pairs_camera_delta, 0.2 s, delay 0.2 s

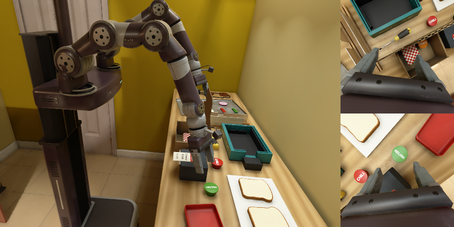R 133 193 788, 23 95 22, -61 31 -72, 76. L 175 -80 1104, 30 95 11, -66 29 -70, 89. Base. Camera 606, 6 -91 -42

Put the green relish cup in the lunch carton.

R: position x=+10 y=+34 z=-5 rotation rx=+0.2 ry=+4.7 rz=+3.6 | L: position x=+0 y=+0 z=+0 | base forward=+0 left=+0 turn_left=+0.0
